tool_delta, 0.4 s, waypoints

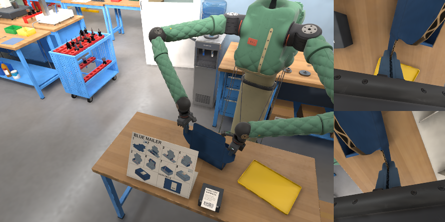R 91 1014 975, 11 99 -11, -63 -2 -78, 2. L 333 1013 786, -14 99 8, 60 2 80, 2. Base. Camera 1212, -3 65 76, 100 4 0

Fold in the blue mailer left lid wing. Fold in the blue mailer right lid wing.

R503484501492500541498 L503516501508500459498 B500500500
